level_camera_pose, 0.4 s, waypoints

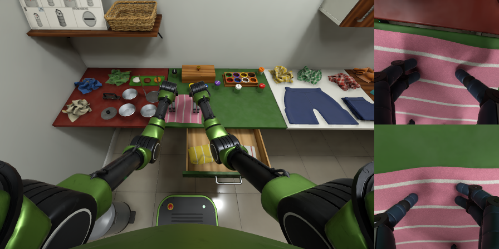R 59 748 621, 0 100 -1, 0 -1 -100, 59, tips 0 -39 145, 12 39 147, -12 37 147. L -99 748 627, -1 100 -1, -2 1 100, 58, tips 0 39 145, 12 -39 147, -12 -34 146. Base. Head 0 57. Camera 1565, 0 84 54, 100 0 0
R515687405500600499500499400059t500500500i500500500m500500500 L475687407499600499498501600058t500500500i500500500m500500500 B500500500 E500500

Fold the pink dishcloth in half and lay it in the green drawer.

R515688405500600499500499400042t500506500i500501499m500495500 L475688407499600499499501600037t500494500i500506500m500508500
